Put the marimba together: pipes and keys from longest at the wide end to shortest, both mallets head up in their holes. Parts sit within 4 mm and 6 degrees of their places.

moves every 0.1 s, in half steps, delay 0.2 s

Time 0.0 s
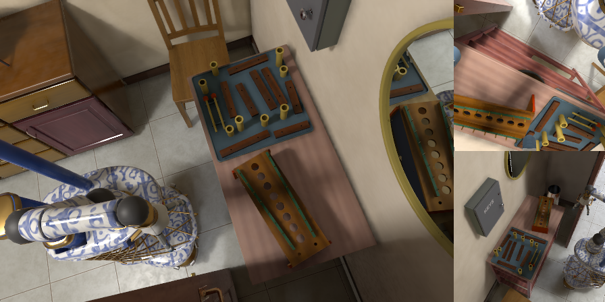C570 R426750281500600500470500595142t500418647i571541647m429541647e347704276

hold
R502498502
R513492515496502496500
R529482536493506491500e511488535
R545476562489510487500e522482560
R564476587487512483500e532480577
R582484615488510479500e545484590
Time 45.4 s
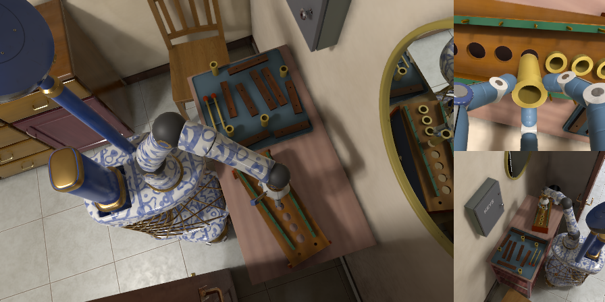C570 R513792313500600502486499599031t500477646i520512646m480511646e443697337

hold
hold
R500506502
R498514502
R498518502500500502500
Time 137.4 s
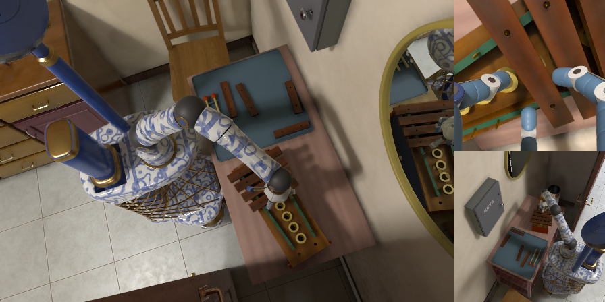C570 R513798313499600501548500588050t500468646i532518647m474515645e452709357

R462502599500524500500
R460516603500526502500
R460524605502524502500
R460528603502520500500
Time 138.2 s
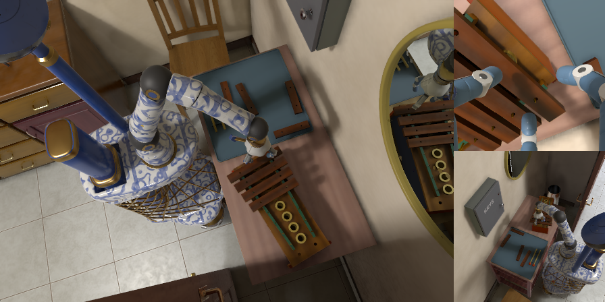C570 R498799354500600501570499571064t500460646i535520647m466519646e430695373

R460530603502520500500
R460528603502518500500
R460528603500518500500
R460528603500520500500
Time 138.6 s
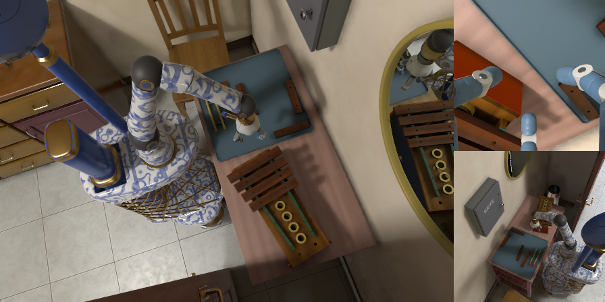C570 R489805377501600501580499560064t500460646i535520647m466519646e424694380

R460530603502520500500
R460530603502518500500
R462530603500520500500
R462532601500522500500e485520559
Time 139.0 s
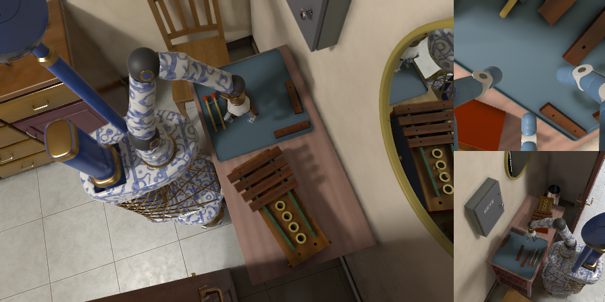C570 R481812399501600500587499548064t500460646i535520647m466519646e421695388

R464538595502522498500
R467544588502522498500
R472560572502514500500
R477570556
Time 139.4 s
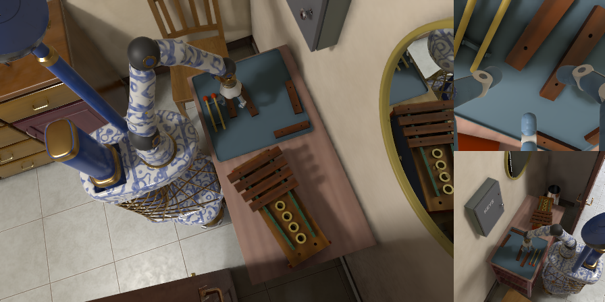C570 R473819421502600500594499534064t500460646i535520647m466519646e418700400

R487562533
R495544514
R500522502
hold
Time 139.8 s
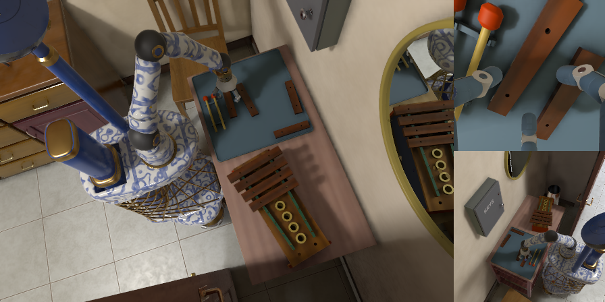C570 R468832434501600500596499528064t500460646i535520647m466519646e420708412

R500500498
hold
R502502500
R504514500
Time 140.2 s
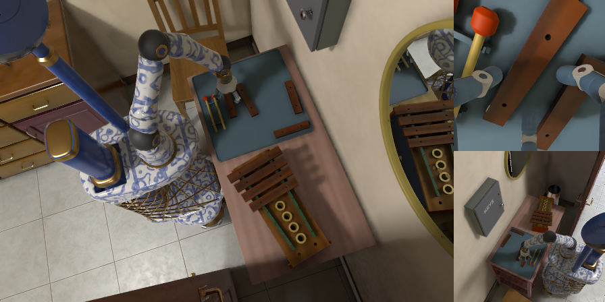C570 R467835434501600501596498528064t500460646i535520647m466519646e421709413

R506528498500502500500
R504530498
R500526498t500502500i497499500m502499500
R498520500t500505500i495498500m504498500
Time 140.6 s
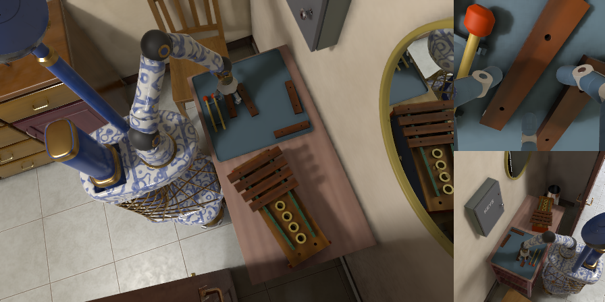C570 R468839434501600501596498528064t500460646i535520647m466519646e423711414

R500512500t500507500i493496500m506497500
R500506500t500511500i490494500m510495500
R498502498t500503500i490494500m510495500
Ri497498498m501499499
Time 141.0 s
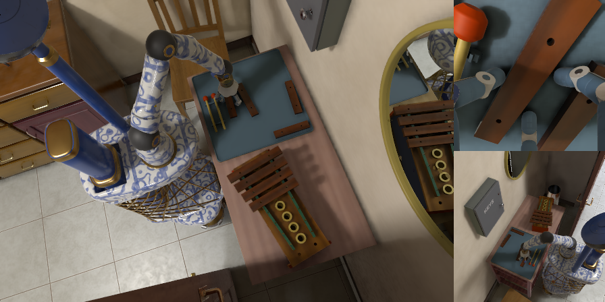C570 R468843434501600501596498528056t500464646i531518647m469518646e426713416

R500504498t500504498i496497497m502498498
Rt500507498i495497497m502497498
Rt500506498
R500498498t500508498i495495498m505495498
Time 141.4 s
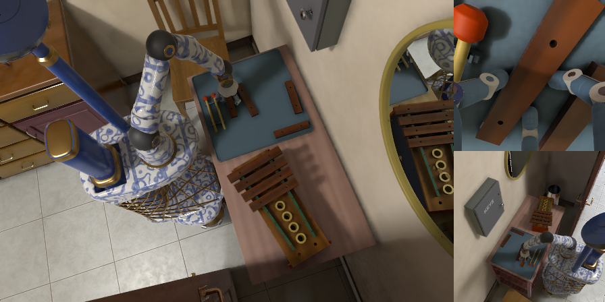C570 R468843434501600501596498528045t500468646i525515646m475515646e426713416

R502484498i496495499
R502462498t500508498m505495498
R503434492i497495499m504495499
R505414482
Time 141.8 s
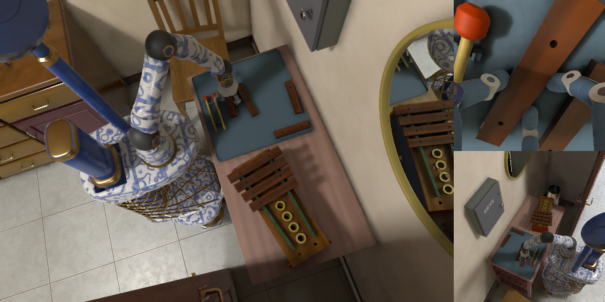C570 R468841434501600501596498528041t500469646i523515645m477514645e425713415

R513406467t500509498m502494499e464452453
R520408451
R525418438
R528432426t500508498i498494499
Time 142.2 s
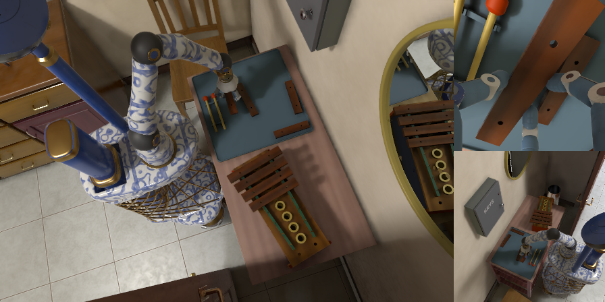C570 R470823429502600501596498528041t500469646i523514645m477514645e418703407

R528448430498514502500
R525462436498528502500
R527472436498534500500
R528476428500536500500t500509497i499494499m501494499
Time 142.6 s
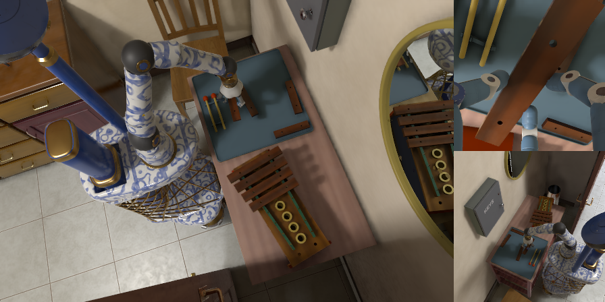C570 R476809412501600501598499518041t500468647i523514646m477514645e415695393

R533476418500538500500
R535480411498536500500
R538482405498534500500
R540484401500532500500
